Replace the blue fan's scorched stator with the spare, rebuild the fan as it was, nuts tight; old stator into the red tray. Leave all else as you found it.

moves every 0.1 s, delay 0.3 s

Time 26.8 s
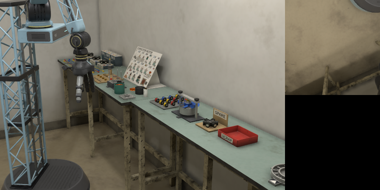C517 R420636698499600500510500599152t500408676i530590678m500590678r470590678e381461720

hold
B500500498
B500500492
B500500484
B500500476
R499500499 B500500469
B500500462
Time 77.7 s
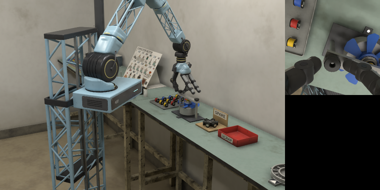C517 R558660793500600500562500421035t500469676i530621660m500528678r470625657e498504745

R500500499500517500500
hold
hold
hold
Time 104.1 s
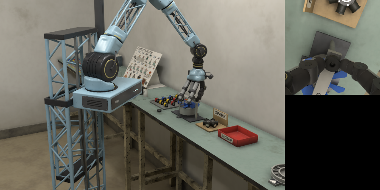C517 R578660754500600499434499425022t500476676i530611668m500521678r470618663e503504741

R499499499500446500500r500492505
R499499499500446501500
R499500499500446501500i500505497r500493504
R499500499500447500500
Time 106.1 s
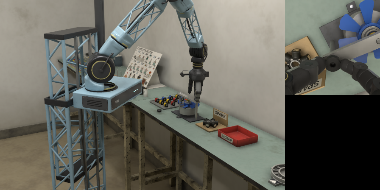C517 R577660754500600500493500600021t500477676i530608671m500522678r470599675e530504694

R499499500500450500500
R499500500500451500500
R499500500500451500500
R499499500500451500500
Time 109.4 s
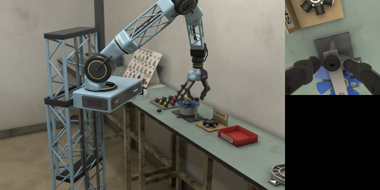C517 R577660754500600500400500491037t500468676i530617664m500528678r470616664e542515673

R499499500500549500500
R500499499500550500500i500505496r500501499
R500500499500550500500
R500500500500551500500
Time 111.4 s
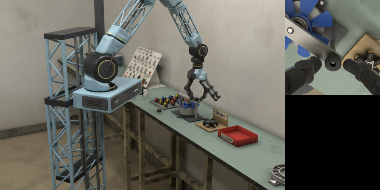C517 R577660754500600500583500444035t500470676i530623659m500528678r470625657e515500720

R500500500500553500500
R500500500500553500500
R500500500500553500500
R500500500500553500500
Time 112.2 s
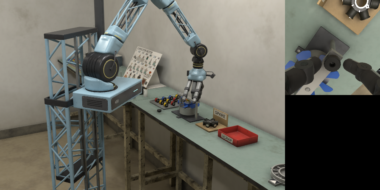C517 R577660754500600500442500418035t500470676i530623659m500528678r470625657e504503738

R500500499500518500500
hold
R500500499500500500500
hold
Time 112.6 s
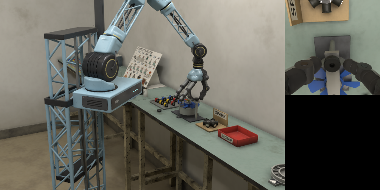C517 R578660754499600500405499469035t500470676i530623659m500528678r470625657e499507748

Rt500502500i500502498m500498500
R500500499500499500500t500506500m500494500
R501500499500498500500
R500500499500498500500t500506500m500494500
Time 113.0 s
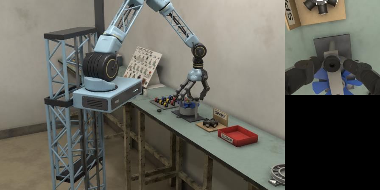C517 R577660754499600500404500473035t500470676i530623659m500528678r470625657e498507749

R500500500500498500500t500506500m500494500
R500499500500497500500t500502499m500497499
R499500500500497500500t500506497i500500499m500490496r500496504
R499500500500498500500t500510496i500496503m500484493r500493506
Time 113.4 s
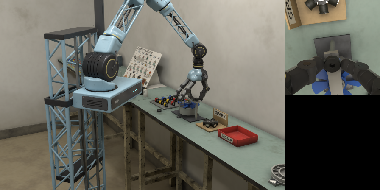C517 R578660754500600500404500472025t500474676i530622660m500523678r470625657e498507749

R500500500500496500500t500512496i500493506m500482493r500493506
R500499500500486500500t500512496i500494505r500492506
R500499500500474500500i500495503r500492506
R500499500500462500500i500495503r500492506
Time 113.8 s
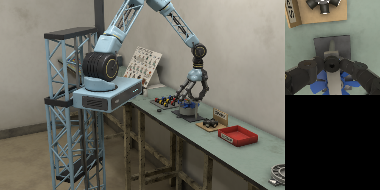C517 R578661754499600500405500468023t500475676i530618663m500521678r470622659e499507748

R499499500500454500500i500497502r500492505
R499499500500449500500r500492505
R499499500500447500500i500503498r500492505
R499499500500447500500r500492505
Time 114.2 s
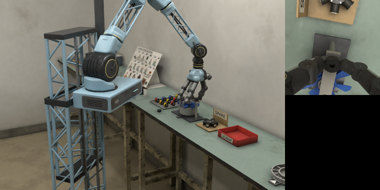C517 R578661754499600500422499437022t500476676i530607671m500521678r470612667e501505744

R499499500500447500500r500492504
R499499500500447500500
R499499500500447500500
R498499499500447500500r500496501
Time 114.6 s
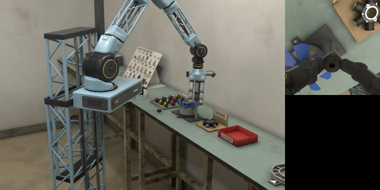C517 R578661754500600499488499401022t500476676i530605672m500521678r470603673e506502735

R498499499500447500500
R499499499500447501500
R499499499500447501500
R499499499500447500500
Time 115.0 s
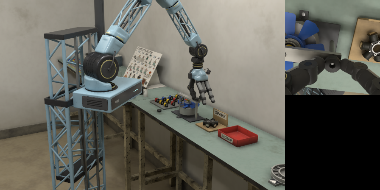C517 R578661754501600499562499421022t500476676i530605672m500521678r470597675e511500726

R498498499500447500500
R499499499500447501500
R499499499500447501500
R499499499500447500500
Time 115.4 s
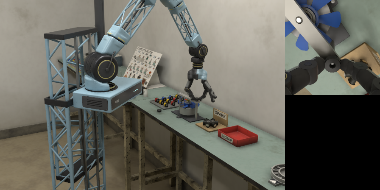C517 R578660754501600500599499488022t500476676i530605672m500522678r470594676e517500716

R499499499500447500500
R499499499500447500500
R499499499500447500500e512505480
R500499499499447500500
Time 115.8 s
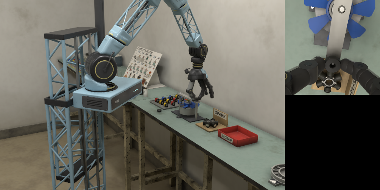C517 R577660754501600500578499562022t500477676i530605672m500522678r470594676e522501706

R500499499499448500500
R500499499500449500500
R499499499500450500500
R499499500500450500500
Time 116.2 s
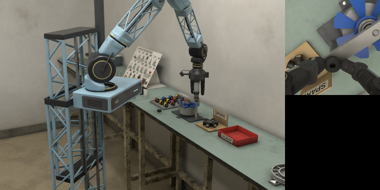C517 R577660754500600500511500599022t500477676i530605672m500522678r470594676e528503698

R500499500499449500500
R500499500499449500500
R499499500500450500500
R499499500500451500500
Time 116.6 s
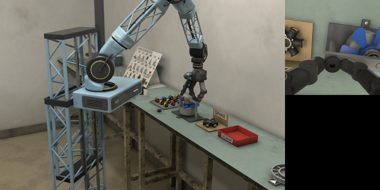C517 R577660754500600500440500580022t500476676i530605672m500522678r470594676e533506688

R499499500500451500500
R499499500500452500500
R499499500500452500500
R499499500500452500500
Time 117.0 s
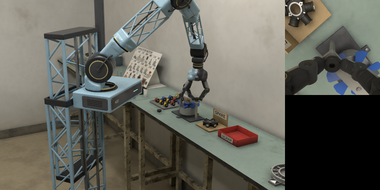C517 R577660754500600500402500518022t500476676i530605672m500521678r470594676e539512679

R499499500500453500500
R499499500500456500500
R499499500500462499500
R499499500500472499500
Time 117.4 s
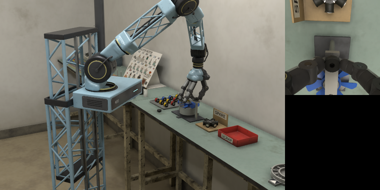C517 R577660754499600500414499449022t500476676i530605672m500521678r470594676e545519670

R499499500500486500500
hold
hold
Rt500510497i500503498m500485495
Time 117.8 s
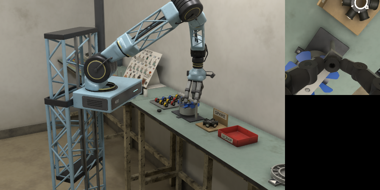C517 R577660754500600499454500411022t500476676i530605672m500521678r470594676e548524665

R499499500500502500500t500504499i500501499m500494498
R499499500500503500500t500499500i500501500m500501500
R499499500500505500500i500501500
R499499500501514500500t500499500
R499499500501525500500m500501500
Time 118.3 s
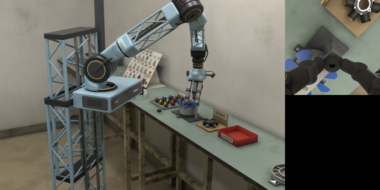C517 R577660754500600499456499410022t500476676i530604673m500521678r470594676e548524664

R500499500500537500500t500498500i500502499m500503500r500504498
R500500499500544500500t500495500i500507495m500506500r500510495e491486515
R500500499500547500500t500494500i500512491m500505500r500516492
R500500498500548501500t500497500i500510493m500503500r500521488
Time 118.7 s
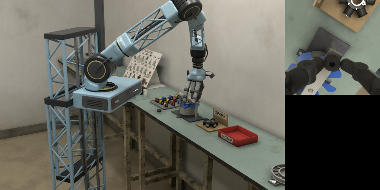C517 R577660754500600500439500421026t500474676i530604673m500523678r470594676e547522666

R500499501500548500500i500512491r500515490
R501499500500548500500i500510492r500513490
R500499500500549500500i500507494r500509493
R500500499501550500500i500504496
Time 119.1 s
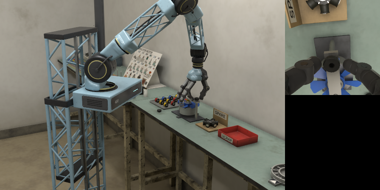C517 R577660754499600500403499477036t500469676i530614666m500528678r470610668e543516673

R499500500500549500500i500502498
R499499500500549500500i500502498
R500499500500549500500i500504496
R500500499500550500500
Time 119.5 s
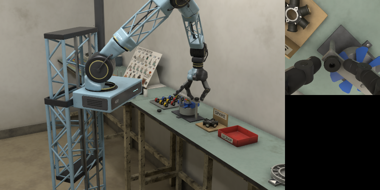C517 R577660754500600500412500548036t500469676i530623658m500528678r470624658e537509682

R500500499500551500500
R500499500501551500500i500504496r500500499
R500499500501551500500
R499500499500552500500r500501499
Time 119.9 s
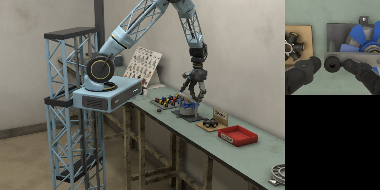C517 R577660754500600500467500594036t500469676i530622659m500528678r470624657e531505692

R499500500500552501500r500505496
R499499501500551500500r500505496
R500499500500551500500r500503497
R499500500500552500500
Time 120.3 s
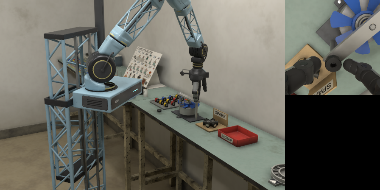C517 R577660754500600501542499591036t500469676i530622660m500528678r470621661e525501701

R500500500500552500500
R500500500500553500500
R500500500500554500500r500503497
R500500500500554500500
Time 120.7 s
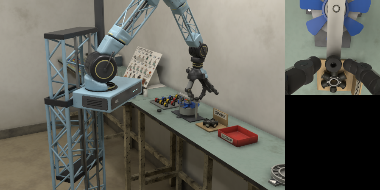C517 R577660754500600500593500536036t500469676i530622660m500528678r470623658e520500710

R500500500500554500500
R500499500500554500500r500504496
R500500500500553500500
R500500500500552500500
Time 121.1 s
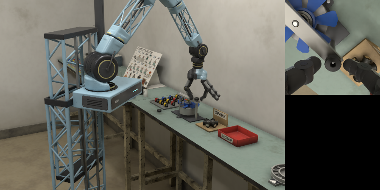C517 R577660754500600500591500458036t500469676i530622660m500528678r470622659e515500720

R500500500500551500500
R500500500500543500500
R499500500499532500500
R500500499499518500500
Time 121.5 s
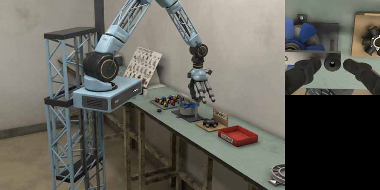C517 R577660754500600500533500406036t500469676i530622660m500528678r470622659e509501729

hold
hold
hold
R499500500500499499500t500503500i500503497m500498500r500503497
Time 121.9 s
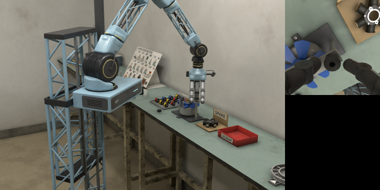C517 R577660754500600499485499401036t500469676i530622660m500528678r470622659e506502735

R500500500500498500500t500506500m500494500
R500499500500497500500
R501499500500497500500t500506500m500494500r500503497
Rt500506500m500494500
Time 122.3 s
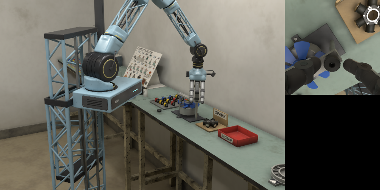C517 R577660754500600499485499401035t500469676i530622660m500528678r470622659e506502735

R500500500500498500500t500502499m500498499
R500500500500497500500t500505498i500502498m500492497r500502498
R500500499500495500500t500509496i500498501m500485494r500498501
R500500499500486500500t500512496i500494504m500481493r500495504
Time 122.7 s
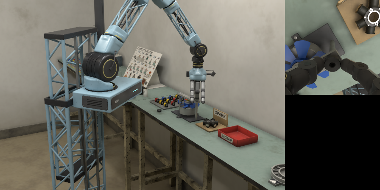C517 R578660754500600499488499401024t500475677i530621660m500523679r470621660e506502735

R499500500500475500500t500511496i500493505m500482493r500493505
R499499500500461500500t500512496i500495503r500495504
R499499500500451500500i500498501r500497502
R499499500500447500500i500501499r500499500
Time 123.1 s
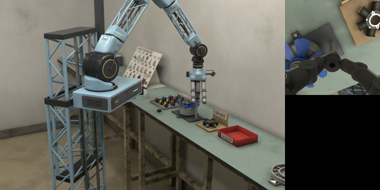C517 R578660754500600499499499400022t500476676i530615665m500521678r470615665e507502734

R499499500500446500500t500511496i500503498
R499499500500446500500
R500499499500446500500
R499499499500446501500
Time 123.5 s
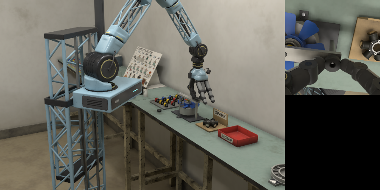C517 R577660754500600499561499421021t500476676i530604673m500521678r470607671e511500726

R499499499500446501500
R499499499500446500500
R499499500500447500500
R499499500500447500500
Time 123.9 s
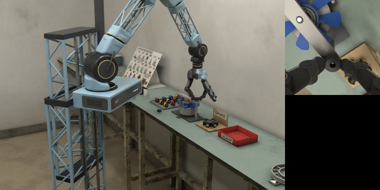C517 R577660754501600500599499489022t500477675i530605672m500522678r470602674e516499716

R499499499500448501500
R499499499500448501500
R499499499500449500500
R499499499500449500500
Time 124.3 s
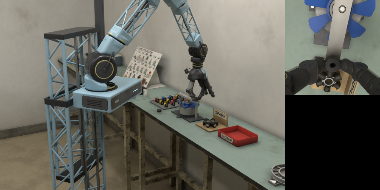C517 R577660754501600500578499563022t500477675i530605672m500522678r470602674e522500707

R499499499499449500500
R499499499499449500500
R499499499500449500500
R499499499500448500500
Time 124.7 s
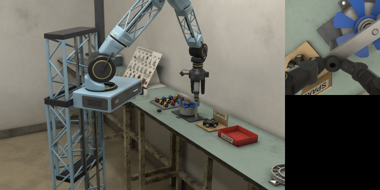C517 R577660754500600501512499599022t500477675i530605672m500522678r470602674e528502697

R499499499500449500500
R499499499499450500500
R499499499499451500500
R499499499500451500500
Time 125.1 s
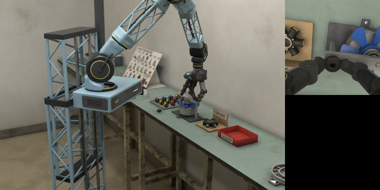C517 R577660754500600500440500580022t500477676i530605672m500522678r470602674e534506687

R499499499500451500500
R499499499500452500500
R499499499499453500500
R499498499500453500500
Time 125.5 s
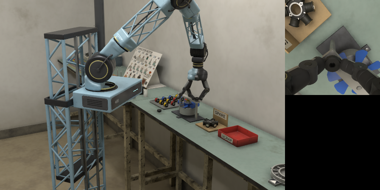C517 R577660754500600500402500519022t500476676i530605672m500521678r470602674e539512678

R499498499500453500500
R499498499500456500500
R499497499500462500500
R500497499500472500500
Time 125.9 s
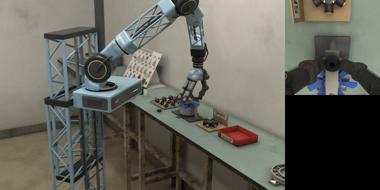C517 R577660754500600500413500450022t500476676i530605672m500521678r470602674e545518670

R500500500500486500500
hold
hold
hold
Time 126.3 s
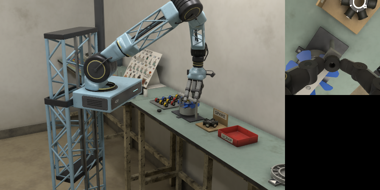C517 R577659754500600500453500412022t500476676i530605672m500521678r470602674e548524663

R499489499
R499479497500502500500
R499477488500510500500
R500483477500521500500
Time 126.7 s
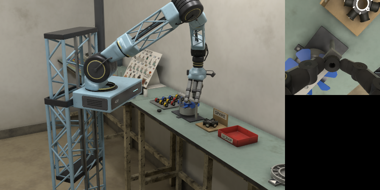C517 R577659754500600500456500410021t500476676i530605672m500521678r470602674e548524663

R500491462500534500500
R499498450500545500500
R499501442500551500500
R500501440500554501500
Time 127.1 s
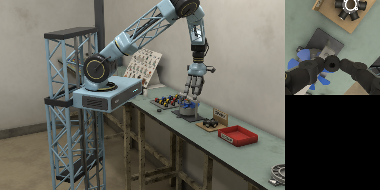C517 R577651749500600500442500418021t500476676i530605672m500521678r470602674e542517660

R500501440500555501500
R499502441500553500500
R499504447500547500500
R500509457500538501500
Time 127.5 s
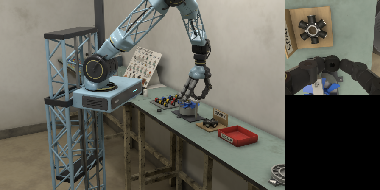C517 R577651726500600500403500477021t500476676i530605672m500521678r470602674e529505654

R500523472500525501500
R500537485499513500500
R500551495499505500500
R500558500
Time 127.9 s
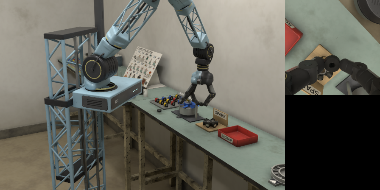C517 R576653704500600501411499545021t500476676i530605672m500521678r470602674e519497651

R500555501
R499546501
R499533501
R500522501
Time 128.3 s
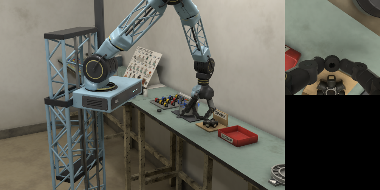C517 R576673700499600501417499556021t500476676i530605672m500521678r470602674e531507655

R500515500
R500512500
R499508500
hold
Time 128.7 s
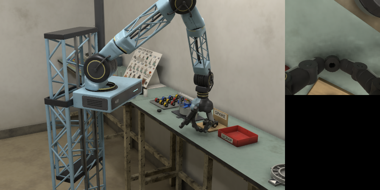C517 R576688700499600500417499556021t500476676i530605672m500521678r470602674e541516660

hold
Rt500506498i500501499m500491497r500503498
Rt500499500i500501500m500499500r500501500
Ri500501500m500501500
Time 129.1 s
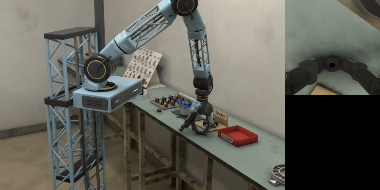C517 R576691700500600500417500556021t500476675i530605672m500521678r470602674e543518662

Rt500499500r500501499
Rt500499500m500501500
Ri500501499m500501500
Rt500494500i500505497m500505500r500503498
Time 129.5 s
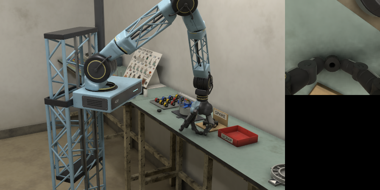C517 R576691700500600500417500555024t500475676i530605672m500523678r470602674e543518662

Rt500491500i500512492m500509500r500513491
Rt500490500i500511493m500510500r500515490
Rt500491500i500514489m500508500r500515490
Rt500495500m500505500r500511491
Rt500501500i500511491m500501500r500508493
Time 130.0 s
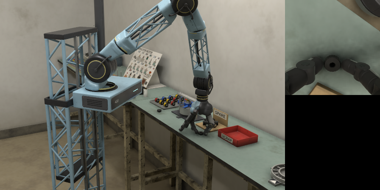C517 R576691700500600500417500555032t500471676i530607671m500527678r470606671e543518662

Rt500504499i500506495m500495499r500505496
Rt500509498i500497502m500487497r500501499
Rt500512497i500493506m500481495r500495504
Rt500511498i500492506m500484496r500492506
